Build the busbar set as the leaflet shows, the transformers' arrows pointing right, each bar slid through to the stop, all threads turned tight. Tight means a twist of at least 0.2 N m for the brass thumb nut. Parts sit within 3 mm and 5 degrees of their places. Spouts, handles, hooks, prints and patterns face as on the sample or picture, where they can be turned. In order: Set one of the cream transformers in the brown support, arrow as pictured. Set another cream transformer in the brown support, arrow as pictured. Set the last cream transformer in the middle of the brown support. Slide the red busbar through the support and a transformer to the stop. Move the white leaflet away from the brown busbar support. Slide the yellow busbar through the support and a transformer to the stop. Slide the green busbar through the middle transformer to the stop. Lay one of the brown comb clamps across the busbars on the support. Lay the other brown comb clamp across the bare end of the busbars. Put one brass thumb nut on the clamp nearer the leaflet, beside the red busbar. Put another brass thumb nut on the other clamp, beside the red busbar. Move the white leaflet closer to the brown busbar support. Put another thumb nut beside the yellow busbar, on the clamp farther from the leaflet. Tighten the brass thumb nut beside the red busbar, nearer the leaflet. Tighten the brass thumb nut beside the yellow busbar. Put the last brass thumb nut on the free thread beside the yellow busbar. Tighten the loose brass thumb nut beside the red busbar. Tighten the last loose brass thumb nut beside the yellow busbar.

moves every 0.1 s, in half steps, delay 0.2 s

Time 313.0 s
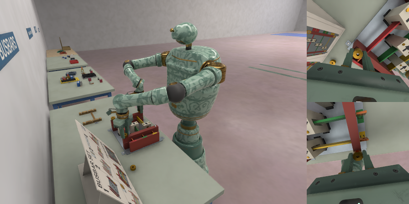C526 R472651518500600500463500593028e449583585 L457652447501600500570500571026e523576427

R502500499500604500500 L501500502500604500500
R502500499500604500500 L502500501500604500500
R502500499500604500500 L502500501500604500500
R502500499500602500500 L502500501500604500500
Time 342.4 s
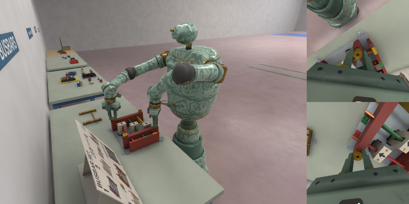C526 R429650493499600500588501453026e455592560 L501651472501600500455501411027e530552423

hold
hold
R502498501500500500512 L500498500500500500512
hold
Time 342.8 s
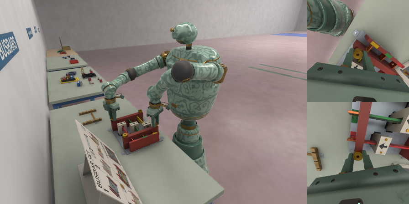C526 R429650493499600500578500437026e455593560 L501651472501600500440501420027e529551423

R502500499500498500500
R500500500
R500498500500492500500 L502500501500492500500
R502498499500454500500 L502500501500454500500
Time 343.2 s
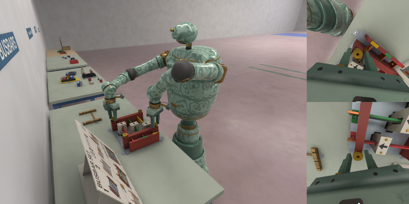C526 R429650493499600500578501438038e455593560 L501651472501600500440501420039e529551423

R502500501500412500500 L501500502500412500500
R501500502500394500500 L500500500500394500500
R500498500500392500500 L502498499498392501500
R500498500500392500500 L502498499498392501500
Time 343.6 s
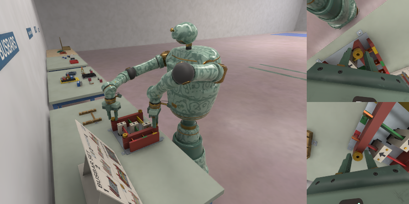C526 R429650493499600500599501488038e454590561 L501651472501600501491501400039e530554421

R500498500500392500500 L501500502501392502500
R500500500500392500500 L501500502501392502500
R502498499500392500500 L502500499500392500500
R502498501500390500500 L500500500500392500500
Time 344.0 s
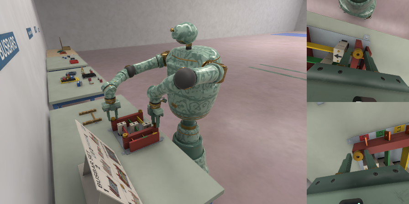C526 R428650493500600500576500565038e453586560 L501651472500600500567500426039e532559418

R501498502500390500500 L500500500500392500500
R500500500500392500500 L502498499500392500500
R502498499500392500500e499492498 L502498501501392502500
R502498499500392500500 L501500502501392502500
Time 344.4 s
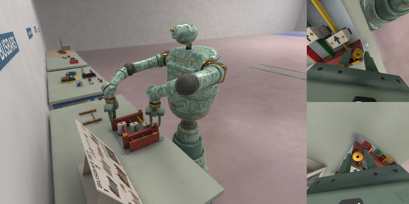C526 R428650493500600500502500600038e452582560 L501651472501600500600499500039e534565416

R501498502500392500500 L501500502500392500500
R500498500500392500500 L500500500500392500500
R500500500500392500500 L500500500500392500500
R500500500500392500500 L502500499500392500500
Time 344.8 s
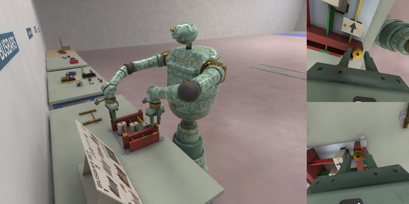C526 R429650493500600500427500569038e452580559 L501651472501600500567499574039e536572414

R501498502500390500500 L501498502498392501500
R502498501500392500500 L501498502498392501500
R500498500500392500500 L501500502500392500500
R500500500499392498500 L502500499500392500500
